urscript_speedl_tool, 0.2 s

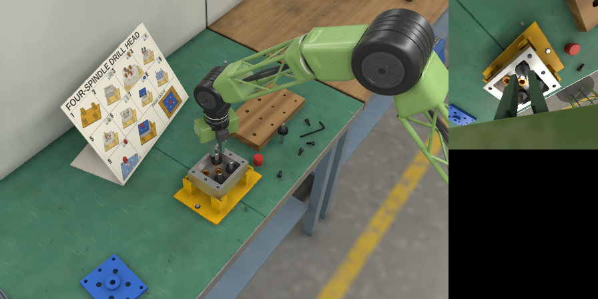R -19 1090 937, 0 100 0, 90 0 44, 19. Base. Camera 1202, 0 75 66, 100 0 0

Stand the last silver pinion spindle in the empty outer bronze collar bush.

speedl(in_tool([0.013, 0.082, -0.074, 0.01, 0.00, 0.04]), a=5)
rq_move(209)
set_base([0.000, 0.000, 0.00])
